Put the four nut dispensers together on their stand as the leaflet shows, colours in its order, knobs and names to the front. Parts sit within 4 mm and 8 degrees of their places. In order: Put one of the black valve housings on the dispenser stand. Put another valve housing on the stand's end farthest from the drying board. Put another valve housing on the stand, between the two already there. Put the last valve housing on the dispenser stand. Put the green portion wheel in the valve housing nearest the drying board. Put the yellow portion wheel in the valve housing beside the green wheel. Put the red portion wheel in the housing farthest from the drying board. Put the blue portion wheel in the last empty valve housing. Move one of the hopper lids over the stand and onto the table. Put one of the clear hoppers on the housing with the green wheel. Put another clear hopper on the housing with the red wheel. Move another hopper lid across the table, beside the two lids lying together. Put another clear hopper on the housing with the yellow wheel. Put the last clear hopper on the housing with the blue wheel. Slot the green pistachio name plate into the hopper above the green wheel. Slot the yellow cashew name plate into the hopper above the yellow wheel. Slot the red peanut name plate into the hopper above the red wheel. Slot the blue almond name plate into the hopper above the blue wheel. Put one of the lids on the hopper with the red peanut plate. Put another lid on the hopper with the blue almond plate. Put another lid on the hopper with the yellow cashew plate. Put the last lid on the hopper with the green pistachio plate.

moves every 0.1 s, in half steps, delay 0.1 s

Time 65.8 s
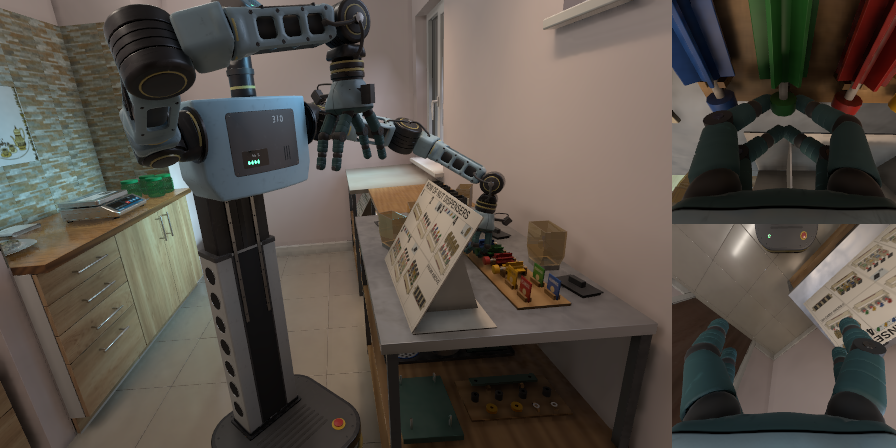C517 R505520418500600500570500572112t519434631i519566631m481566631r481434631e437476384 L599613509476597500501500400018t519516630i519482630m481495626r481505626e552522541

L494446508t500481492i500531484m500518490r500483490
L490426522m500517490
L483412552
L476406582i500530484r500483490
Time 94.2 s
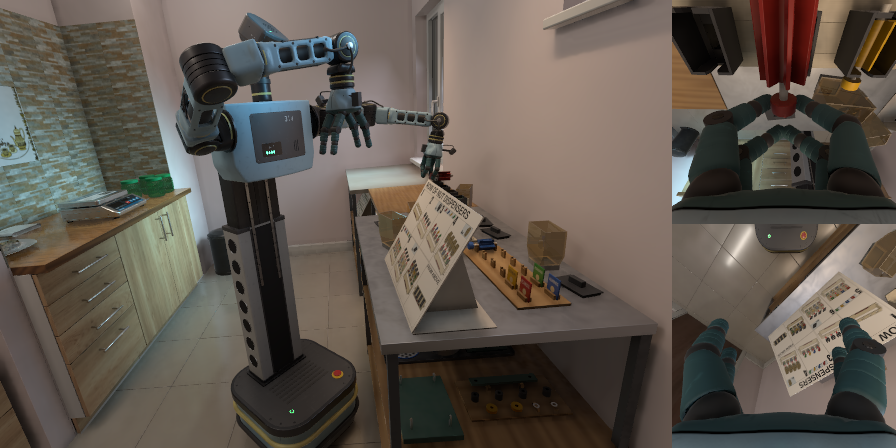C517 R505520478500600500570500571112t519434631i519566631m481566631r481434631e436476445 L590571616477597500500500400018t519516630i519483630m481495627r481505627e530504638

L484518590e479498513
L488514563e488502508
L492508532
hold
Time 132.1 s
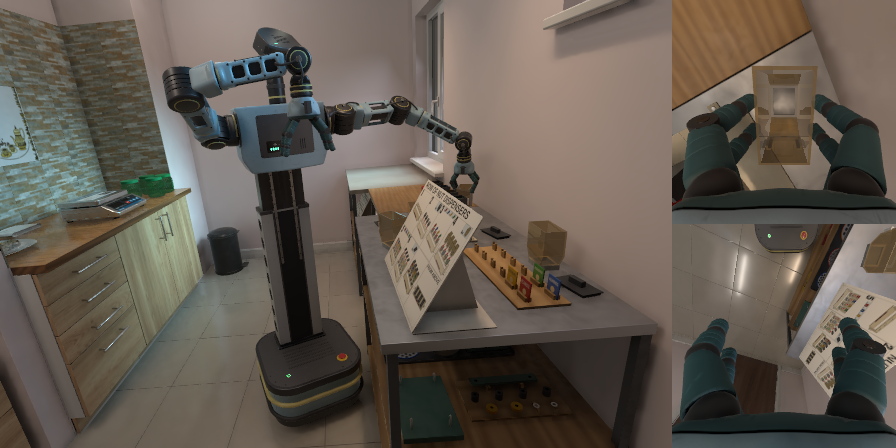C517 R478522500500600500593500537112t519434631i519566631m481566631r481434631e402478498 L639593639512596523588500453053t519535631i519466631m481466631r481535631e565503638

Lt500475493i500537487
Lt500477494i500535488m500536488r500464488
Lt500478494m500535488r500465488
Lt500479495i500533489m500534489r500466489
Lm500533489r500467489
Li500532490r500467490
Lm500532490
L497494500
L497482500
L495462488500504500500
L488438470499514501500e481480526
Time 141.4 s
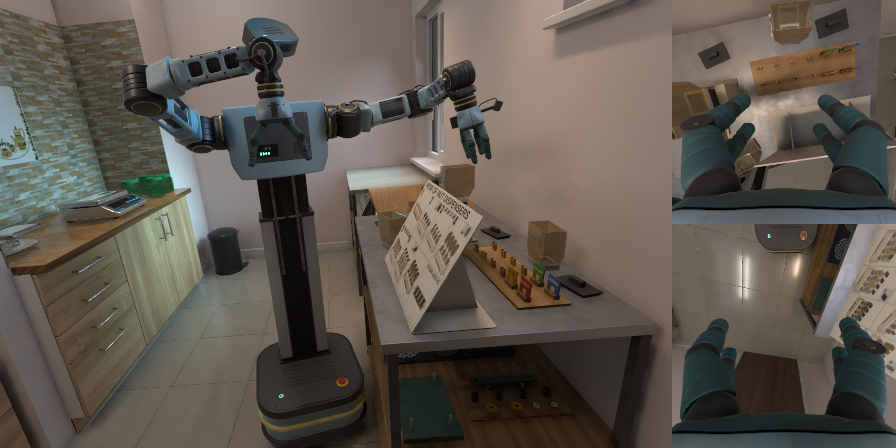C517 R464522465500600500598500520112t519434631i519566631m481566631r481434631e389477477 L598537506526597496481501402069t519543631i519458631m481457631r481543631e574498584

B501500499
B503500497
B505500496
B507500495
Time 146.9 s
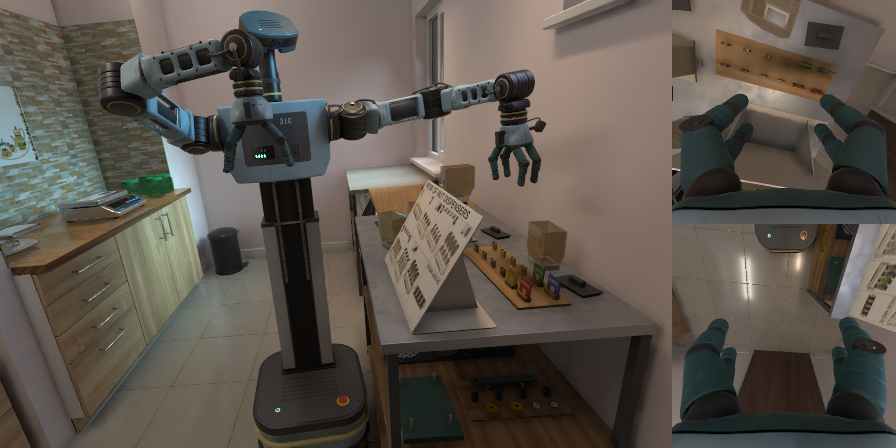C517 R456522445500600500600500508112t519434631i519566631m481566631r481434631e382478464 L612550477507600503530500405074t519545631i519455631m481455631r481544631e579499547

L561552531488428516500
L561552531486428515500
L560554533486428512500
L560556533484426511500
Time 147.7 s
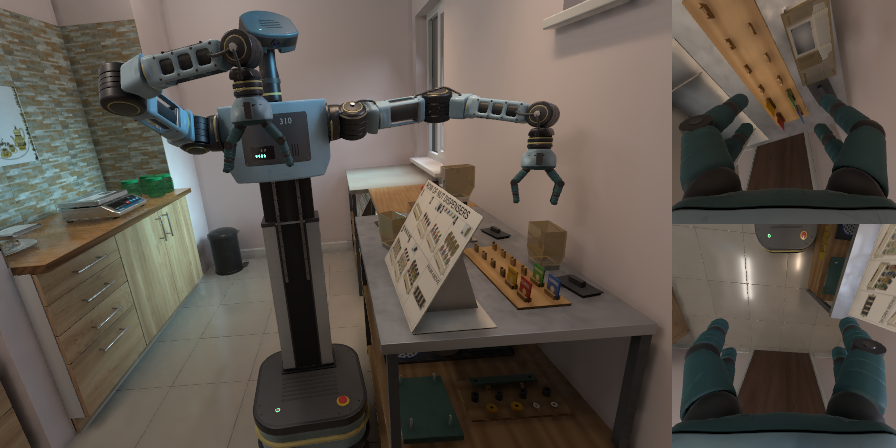C517 R456522445500600500600500508112t519434631i519566631m481566631r481434631e382478464 L632569487492599486591501458074t519545631i519455631m481455631r481545631e579502545

L563558535486448501500
L550546529489466498500
L535534520495482497500
L518518513
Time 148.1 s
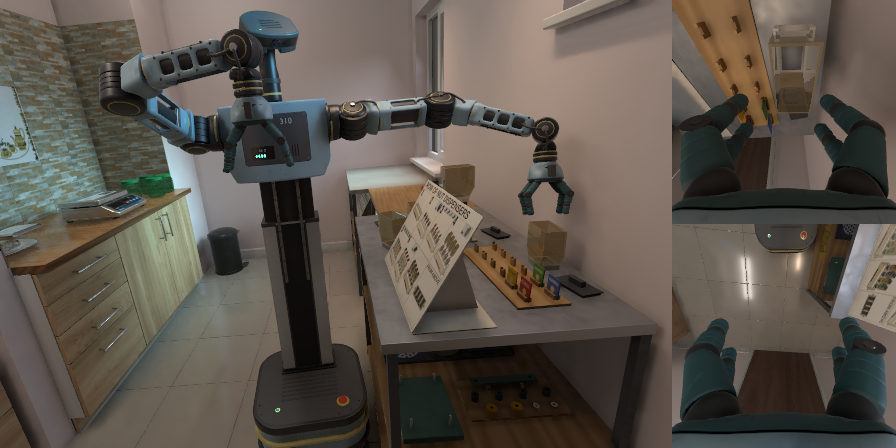C517 R456522445500600500600500508112t519434631i519566631m481566631r481434631e382478464 L643579492496597475599501489074t519545631i519455631m481455631r481545631e580505542

hold
L501500503
hold
hold
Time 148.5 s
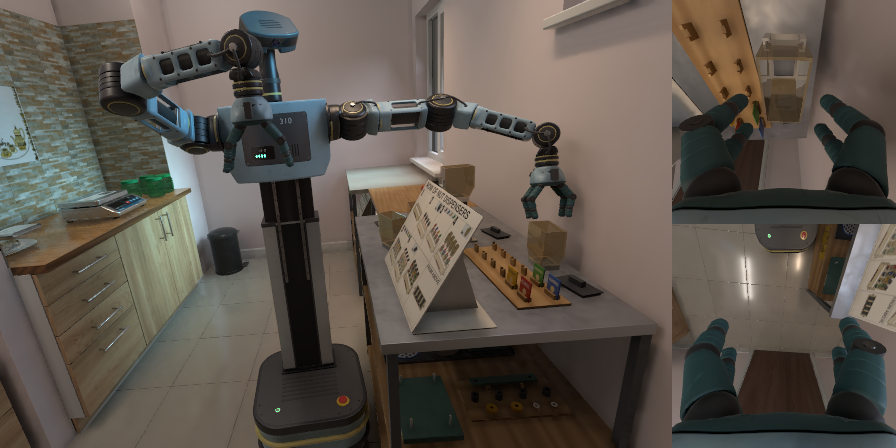C517 R456522445500600500600500508112t519434631i519566631m481566631r481434631e382478464 L646582493498597474600500491074t519545631i519455631m481455631r481545631e580507540

hold
L496512502
L496526502
L496546502
L496556502500502500500t500494500i500506500m500506500r500494500
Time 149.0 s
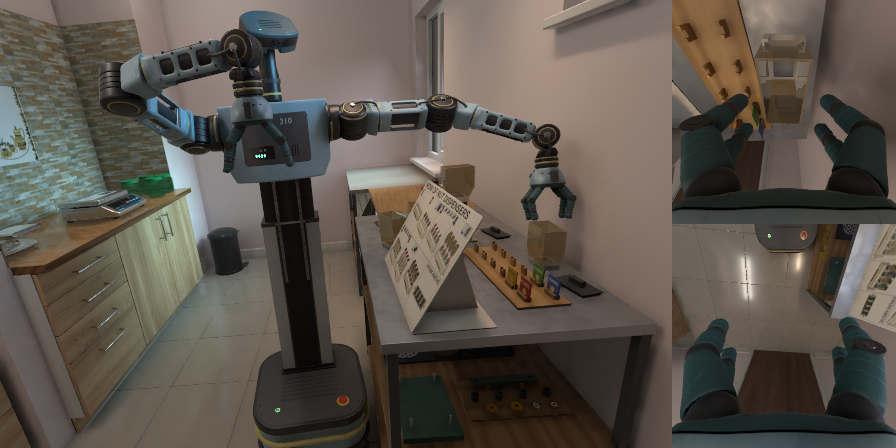C517 R456522445500600500600500508112t519434631i519566631m481566631r481434631e382478464 L646583493498597474600500491074t519545631i519455631m481455631r481545631e580507539

L496554502t500488500i500512500m500512500r500488500
L496542502i500512500m500512500r500488500
L496524502498500499500t500499500i500502500m500502500r500498500
Lt500493499i500511499m500512499r500489499
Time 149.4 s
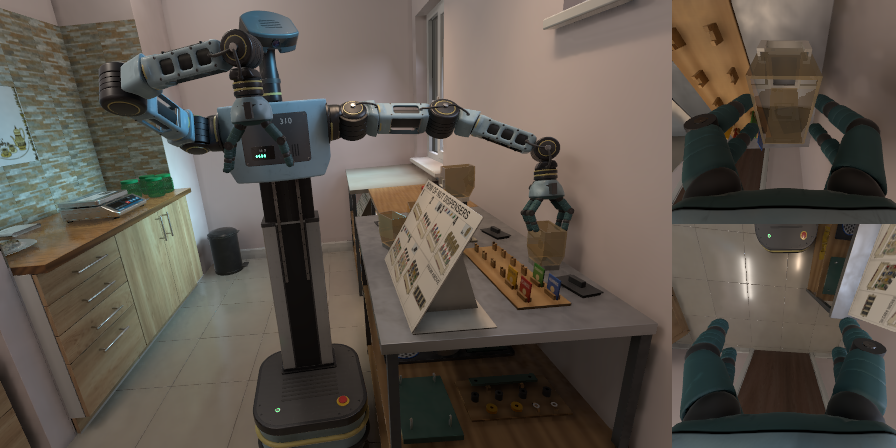C517 R456522444500600500600500508112t519434631i519566631m481566631r481434631e382478464 L646592493497597474600500490056t519536631i519463631m481464631r481536631e580512535

Lt500483496i500526494m500526494r500474494
Lt500473492i500540486m500540486r500460486
Lm500539485r500460485
Lt500476493m500538486r500462486
Lt500478494i500537487m500537487r500464487
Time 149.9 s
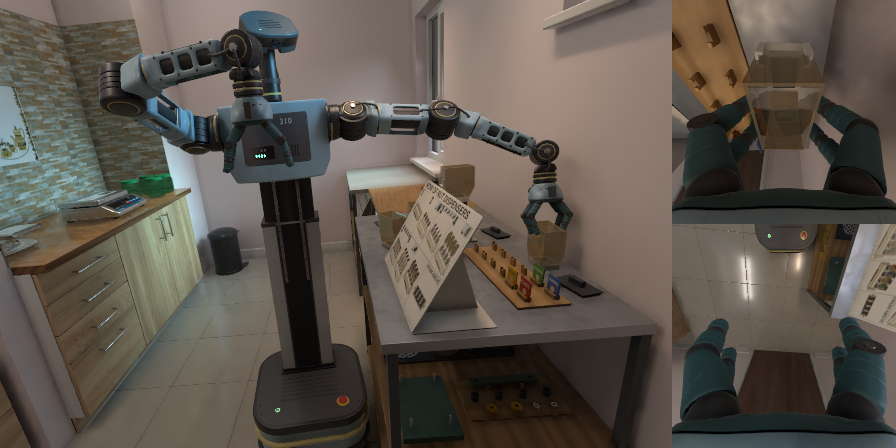C517 R456522445500600500600500508112t519434631i519566631m481566631r481434631e382478464 L646594493497596474600500490052t519533630i519466631m481466631r481534631e580512534

Lt500478495i500536488m500536488r500465488
Lt500479495i500535489m500535489r500466489
hold
hold
Li500534489
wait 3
L497486501
L494468503
L479438508
L458412517e495438588
L436390525500500500500
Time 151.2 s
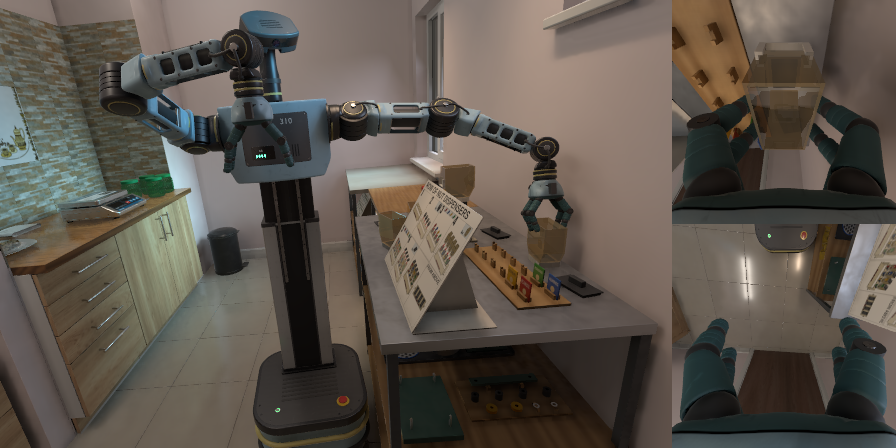C517 R456522444500600500600500508112t519434631i519566631m481566631r481434631e382478464 L645590493498596474600500490052t519533630i519466631m481466631r481534631e580509538

L423380529
L415378531
L411378529
L408380530
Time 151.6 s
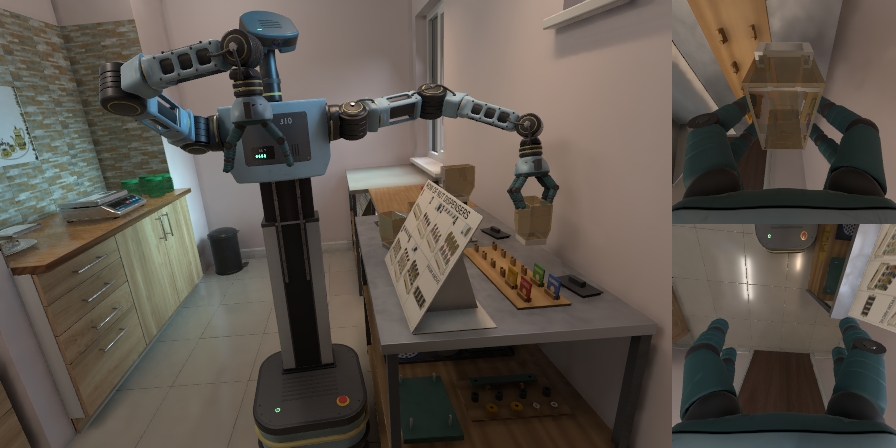C517 R456521445500600500600500508112t519434631i519566631m481566631r481434631e382478464 L634572498499597474600499491052t519533630i519466631m481466631r481534631e576496556

L406382530
L401384530
L398386531e436454567
L398388531
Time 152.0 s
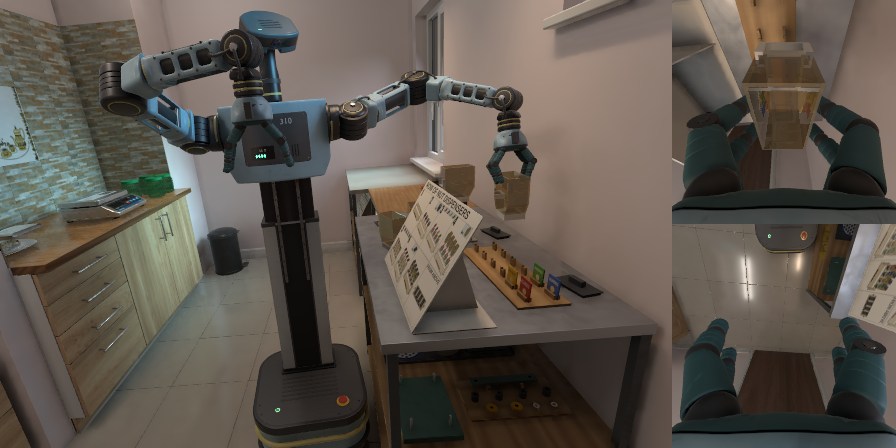C517 R456522444500600500600500508112t519434631i519566631m481566631r481434631e382478464 L620553502499597474600499491052t519533630i519466631m481466631r481534631e566484570

L398390531e437480560
L397390530e446508561
L397392530e458538559
L397402533e471560553
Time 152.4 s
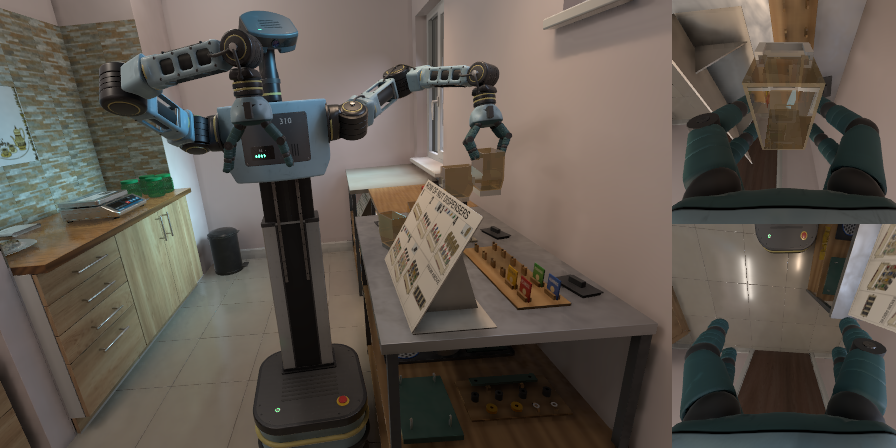C517 R456522445500600500600500508112t519434631i519566631m481566631r481434631e382478464 L603535507499596474600499491052t519533630i519466631m481466631r481534631e555480581

L402418533e486574540
L418446529e495572527
L439474520e502562517
L463490511e502536508
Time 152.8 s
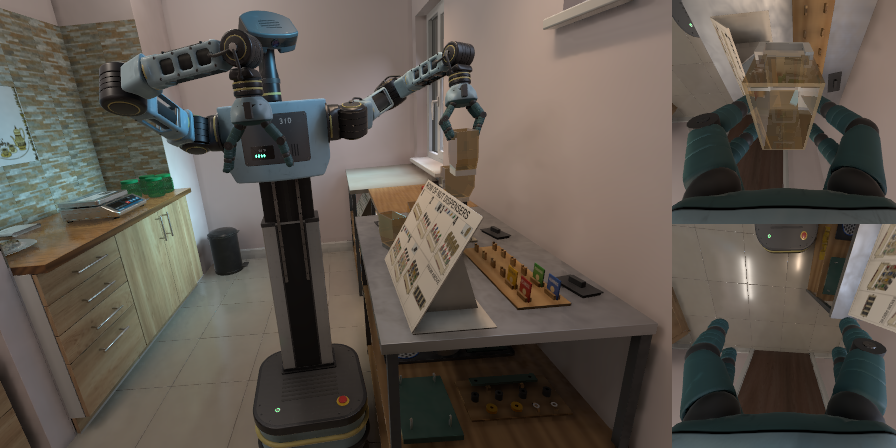C517 R456522445500600500600500508112t519434631i519566631m481566631r481434631e382478464 L588521511499596474600499491052t519533630i519466631m481466631r481534631e551490589

Le503518502
hold
hold
L496498502t500480496m500534489r500467490
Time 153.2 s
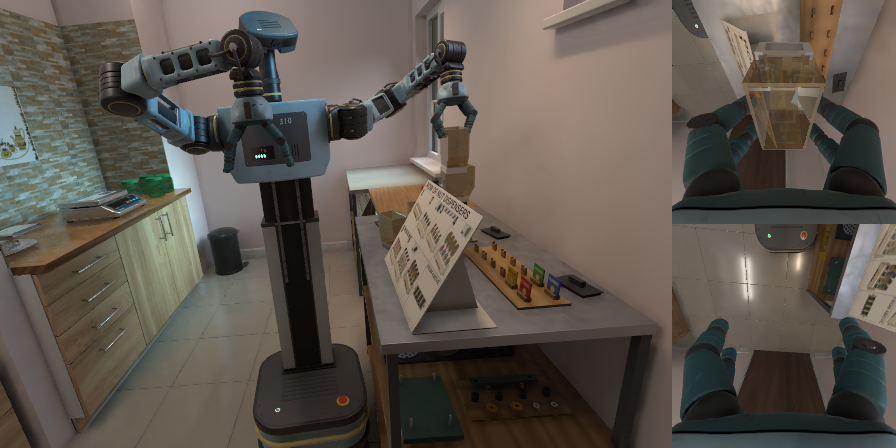C517 R456522444500600500600500508112t519434631i519566631m481566631r481434631e382478464 L584520513498596474600500491052t519533630i519466631m481466631r481534631e551495590

hold
B498499504
B493495516
B486490533
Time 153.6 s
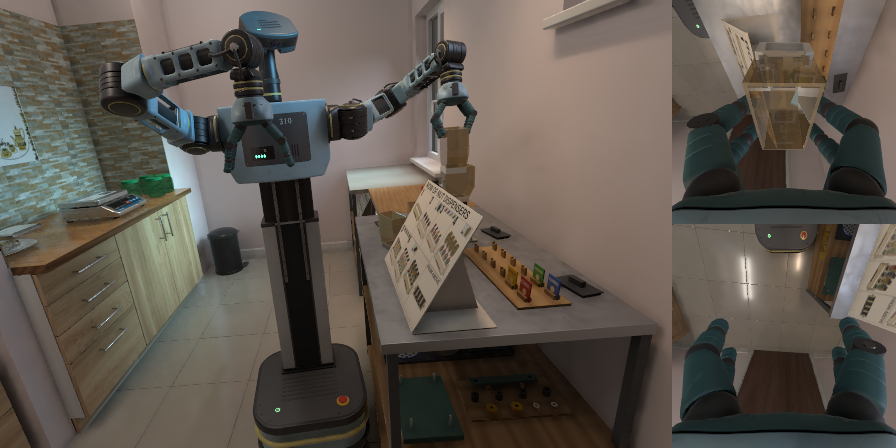C517 R456522445500600500600500509112t519434631i519566631m481566631r481434631e382478464 L584520514498597474600500491052t519534630i519466631m481466631r481534631e551495590

B479485550
B474482561
B471480567
B471479568
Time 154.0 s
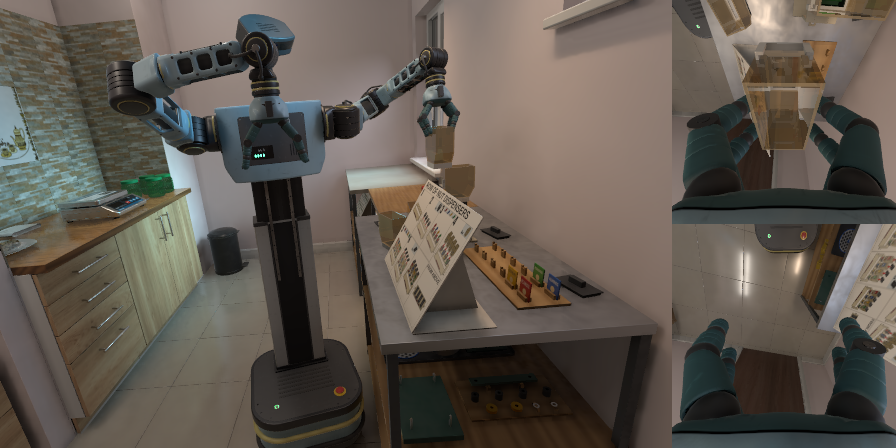C517 R464521456500600500597500524112t519434631i519566631m481566631r481434631e387478463 L579520543502596474600500506052t519534630i519466631m481466631r481534631e537495611

B473480563
B478484553
B484489538
B491494521
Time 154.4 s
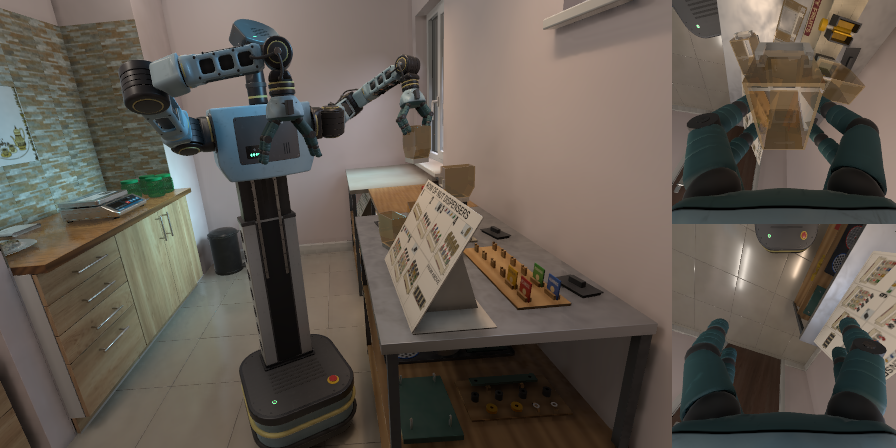C517 R470521469500600500592500540112t519434631i519566631m481566631r481434631e395478463 L569520575506596474597500523052t519534630i519466631m481466631r481534631e516495635

B496499511
L502500496 B496505518
B491509534
B486512550
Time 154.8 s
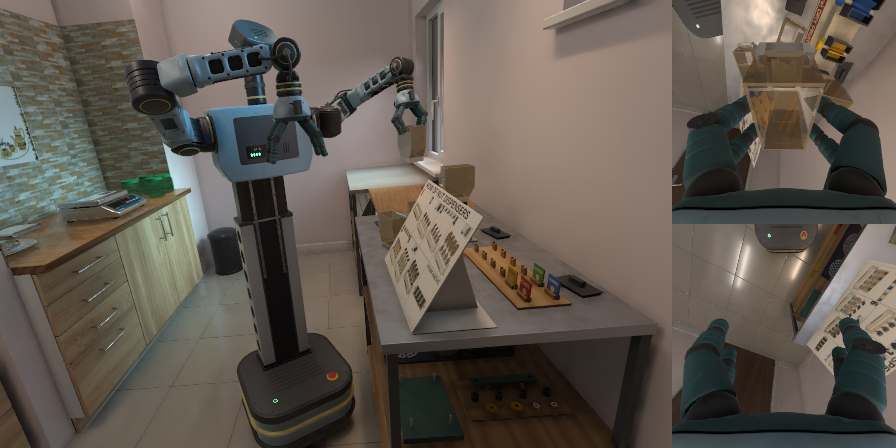C517 R475522472500600500589500545112t519434631i519566631m481566631r481434631e399478463 L568520583508597475596500529052t519534630i519466631m481466631r481534631e510495642

B483515561
B482517567
B481516568
B482515563
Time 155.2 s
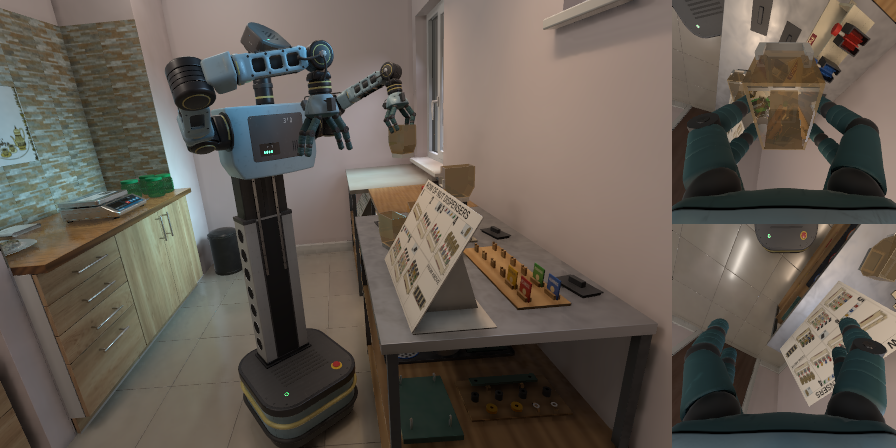C517 R493521492500600500580500560112t519434631i519566631m481566631r481434631e418478468 L565520618512596476589500545052t519534630i519466631m481466631r481534631e497495662

B485513554
B490509539
B495505522
hold
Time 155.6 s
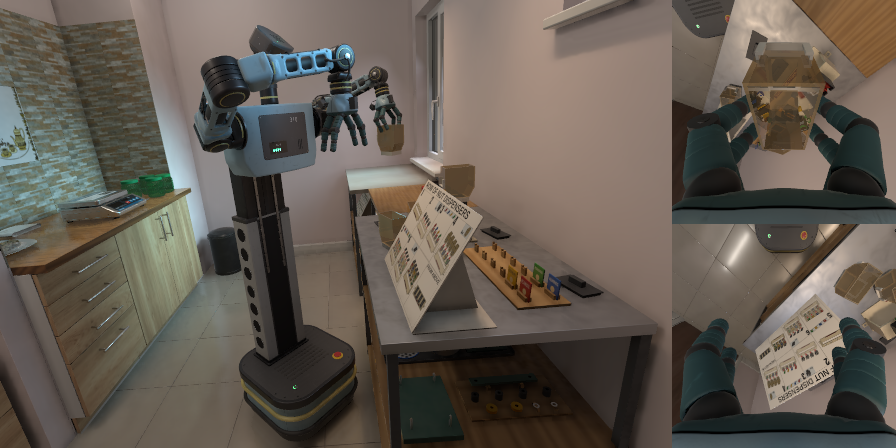C517 R505521509500600500570501571112t519434631i519566631m481566631r481434631e436478474 L558520644515596478582500558052t519534630i519466631m481466631r481534631e484495680

hold
hold
hold
hold
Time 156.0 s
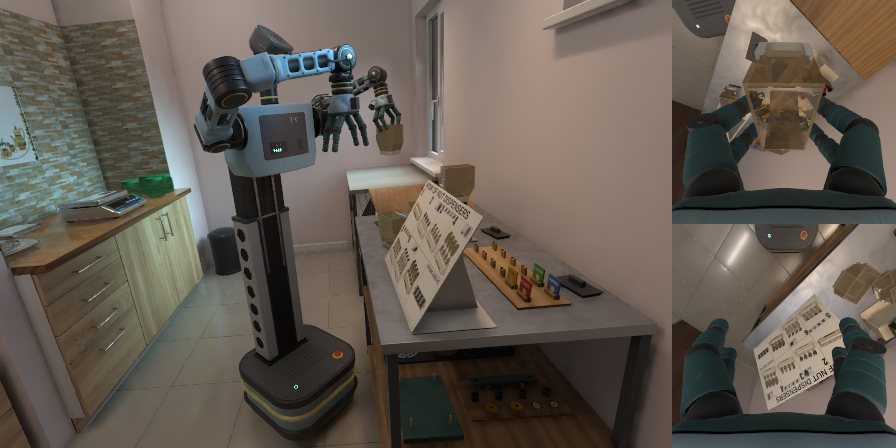C517 R506522508500600500570500571112t519434631i519566631m481566631r481434631e437478475 L558520643515597479582500558052t519534630i519466631m481466631r481534631e482495681

hold
hold
hold
L509500495500494500500e514510504
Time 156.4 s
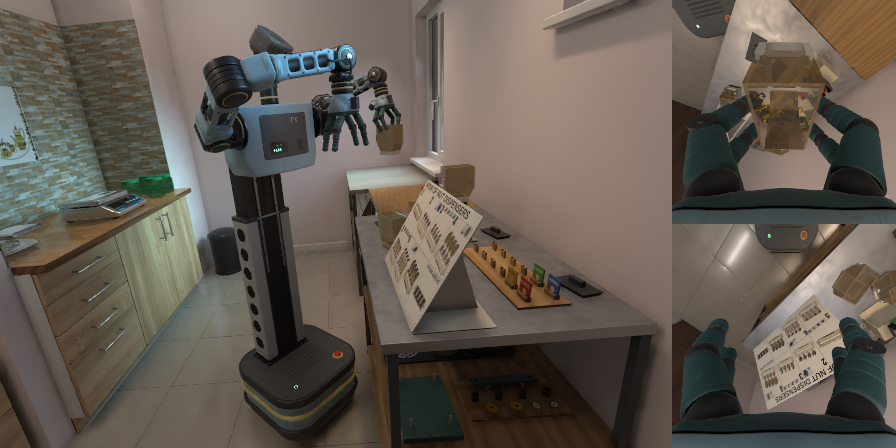C517 R506521509500600500570500571112t519434631i519566631m481566631r481434631e437478475 L558520644515596478581500558052t519534630i519466631m481466631r481534631e483495681

L523506494500488500500e529514505
L548520492500474500500e546508504
L569536487500460500500e553498501
L587552483500446500500
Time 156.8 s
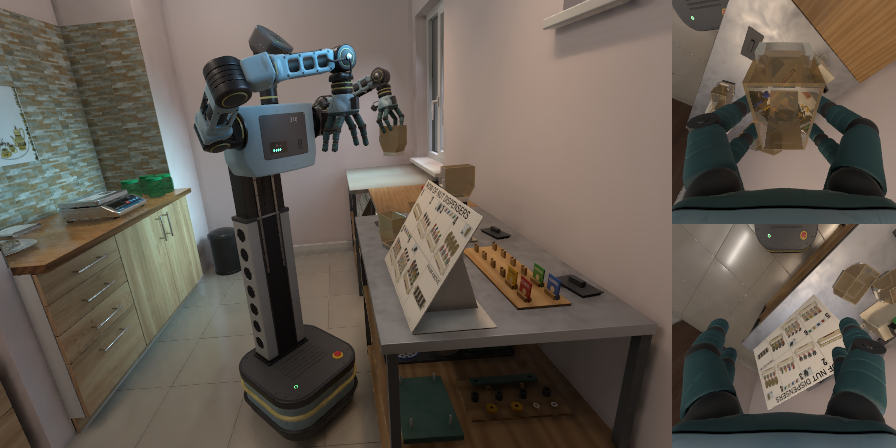C517 R505522508500600500570500571112t519434631i519566631m481566631r481434631e437478475 L563522643517597480576500565052t519534630i519466631m481466631r481534631e486496681

L594562479501436497500
L599566479501432497500
L597568480501428497500
L599570479499430498500
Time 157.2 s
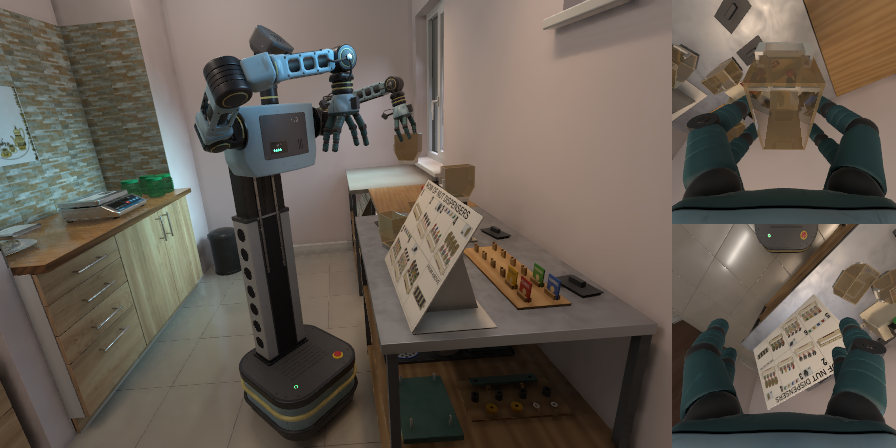C517 R506522508500600500570500571112t519434631i519566631m481566631r481434631e437478475 L579532640522597487549500587052t519534630i519466631m481466631r481534631e497493680

L599574479501430497500
L597572480501438497500
L590568480501446497500
L573552484501464496500
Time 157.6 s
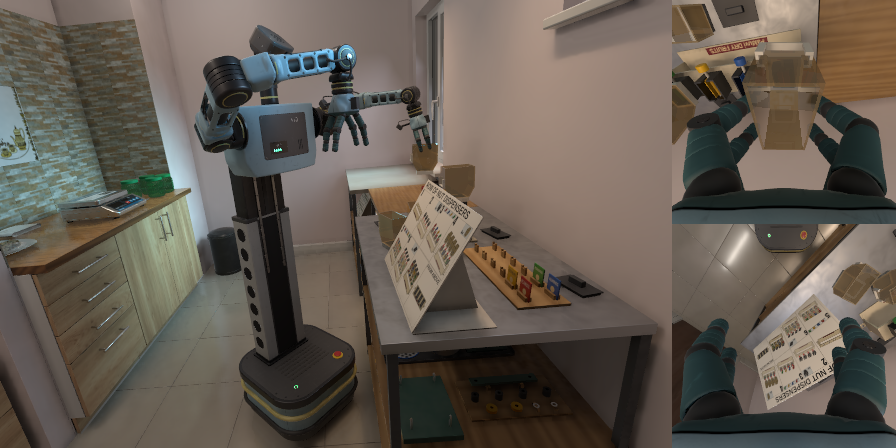C517 R506522508500600500570500571112t519434631i519566631m481566631r481434631e437478475 L596544637525597497514500599052t519534630i519466631m481466631r481534631e513492676

L551536489499480496500
L526518495
hold
hold
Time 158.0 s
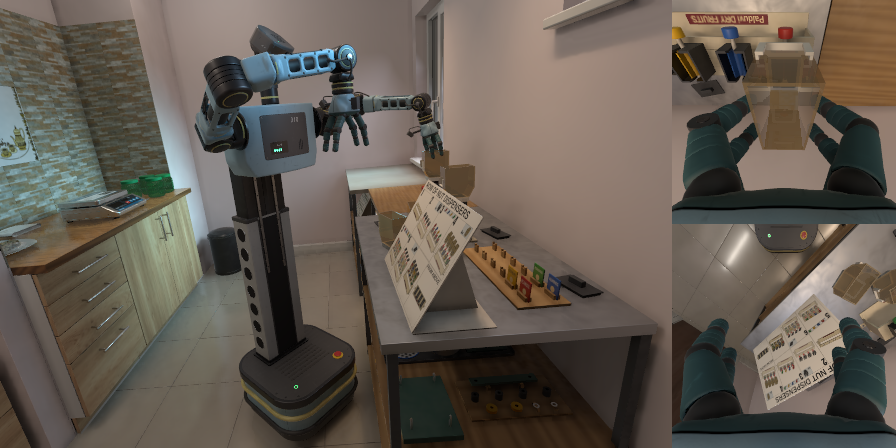C517 R506522508500600500570500571112t519434631i519566631m481566631r481434631e437478475 L604551635526597499502500600052t519534630i519466631m481466631r481534631e522494672

L497498499
hold
hold
L496500501
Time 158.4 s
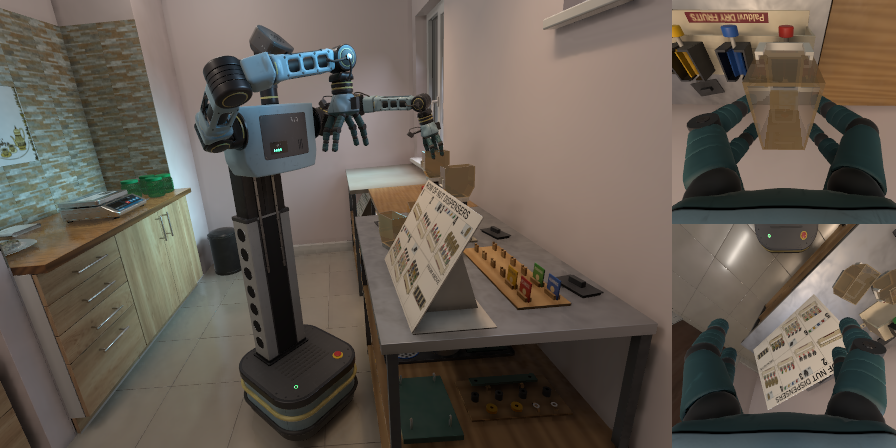C517 R506522508500600500570500571112t519434631i519566631m481566631r481434631e437478475 L605551635526597499502500600052t519534630i519466631m481466631r481534631e523494672

L496504501
L495508504
L496510501
L496510501
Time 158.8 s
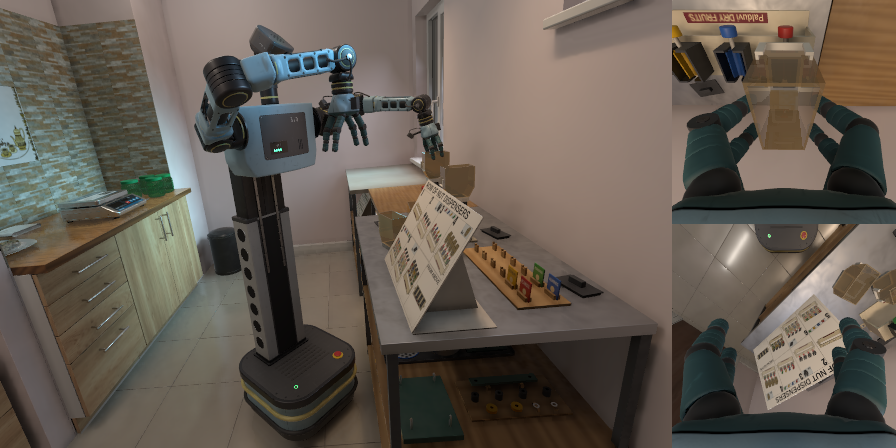C517 R506522508500600500570500571112t519434631i519566631m481566631r481434631e437478475 L605552635526597499502500600052t519534630i519466631m481466631r481534631e523494672

L497512499
L496512499
L496512499
L496512501
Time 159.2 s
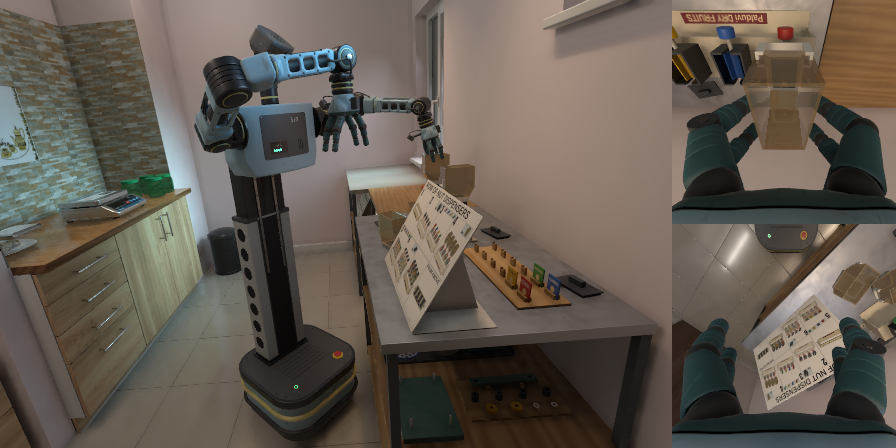C517 R506522508500600500570500571112t519434631i519566631m481566631r481434631e437478475 L605555635526597499502500600052t519534630i519466631m481466631r481534631e523494672

L496510501
L498508501
hold
hold
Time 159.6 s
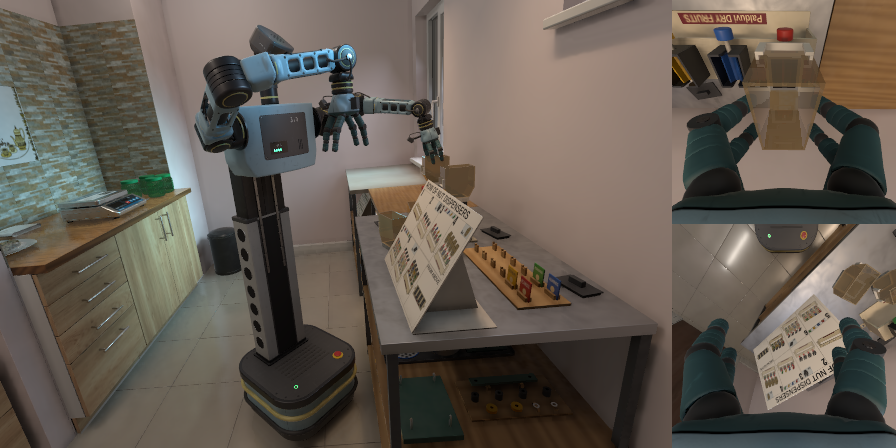C517 R505522508500600500570500571112t519434631i519566631m481566631r481434631e437478475 L605557635526596499502500600052t519534630i519466631m481466631r481534631e523494672

hold
hold
L498498501
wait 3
Lt500488498i500521495m500522495r500479495
Lt500498500i500504500m500504500r500496500
Lt500502500i500498500m500498500r500502500
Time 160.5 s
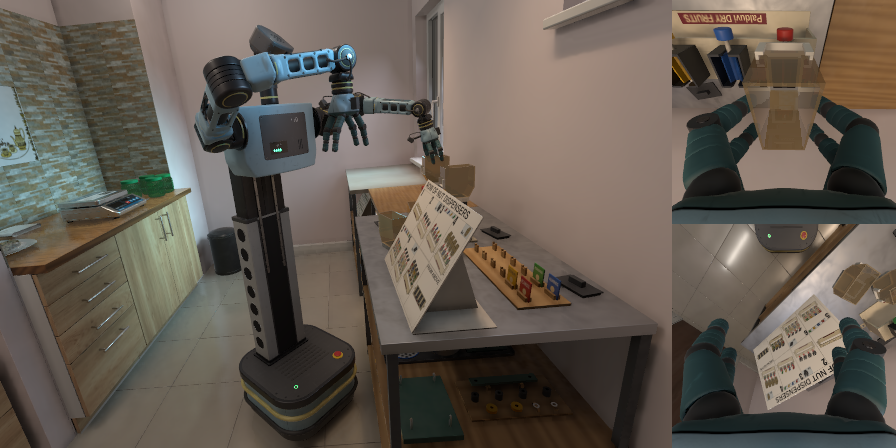C517 R505522508500600500570500571112t519434631i519566631m481566631r481434631e437478475 L605557635526596499502500600054t519535631i519465631m481465631r481535631e523494672

Lt500504500i500496500m500496500r500504500
Lt500507500i500493500m500493500r500508500
Lt500508500i500492500m500492500r500508500
Lt500505500i500495500m500495500r500505500
Li500498500m500498500
